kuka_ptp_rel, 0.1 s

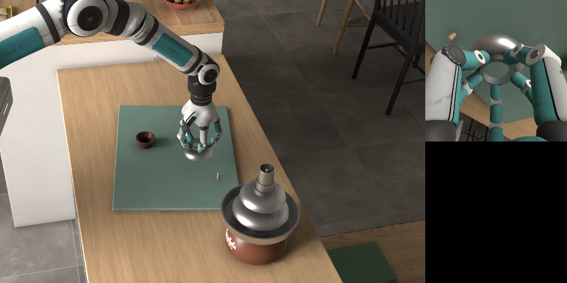R joints -30 66 67 0 47 -71, 638 331 879, 0 0 -100, -19 98 0, 41, tips 0 -28 146, 28 -9 146, 17 24 146, -17 23 146, -26 -9 146. Torso joints 802. Base. Camera 564 -1076 2039, 6 77 -63, 100 -3 6

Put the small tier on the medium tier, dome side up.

PTP_REL {A1 1.45, A2 -1.83, A3 0.95, A4 -0.12, A5 0.79, A6 0.21}
GRIP(26.0)
